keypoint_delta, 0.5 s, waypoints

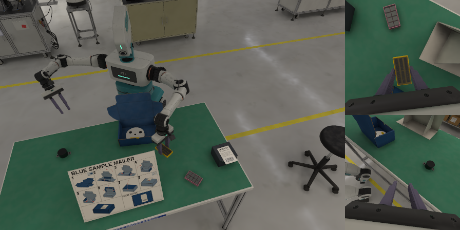R -747 1038 1049, 42 82 -39, -67 0 -74, 40. L -65 1069 743, 0 100 0, -66 0 -75, 49. Base. Camera 1182, -1 72 69, 100 1 0

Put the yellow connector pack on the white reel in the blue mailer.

R500500500 L370496636491500532509500466 B500500500
